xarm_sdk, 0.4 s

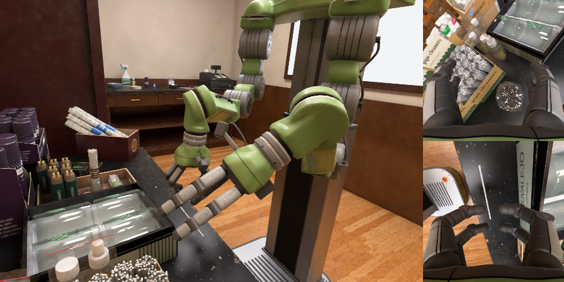R 504 79 93, 9 -5 -99, 99 -12 10, 20, tips 18 -20 131, 18 16 130, -18 16 130, -18 -16 130. L 609 317 208, 72 -28 -64, -63 -64 -43, 126, tips 18 74 147, 18 -74 147, -18 -74 147, -18 74 147. Camera 760 623 441, -49 -82 -31, -86 50 5
right.set_servo_cartesian([503.9, 79.0, 92.8, 174.3, 2.2, 83.0])
right.set_gripper_position(137)
right.move_thumb(18.3, -20.4, 130.6)
right.move_index(18.4, 16.0, 130.1)
right.move_middle(-18.4, 16.4, 130.5)
right.move_ring(-18.4, -16.4, 130.3)
left.set_servo_cartesian([609.5, 317.4, 208.2, -146.0, -39.4, -67.9])
left.set_gripper_position(850)
left.move_thumb(18.4, 74.0, 146.6)
left.move_index(18.4, -74.1, 146.5)
left.move_middle(-18.4, -74.1, 146.5)
left.move_ring(-18.4, 74.1, 146.5)

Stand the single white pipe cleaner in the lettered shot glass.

right.set_servo_cartesian([492.9, 103.4, 51.9, 179.7, 12.8, 89.6])
right.set_gripper_position(101)
right.move_thumb(18.3, -15.6, 130.0)
right.move_index(18.4, 13.8, 129.6)
right.move_middle(-18.4, 14.2, 130.0)
right.move_ring(-18.4, -14.2, 129.9)
left.set_servo_cartesian([609.5, 317.5, 208.1, -146.0, -39.4, -67.9])
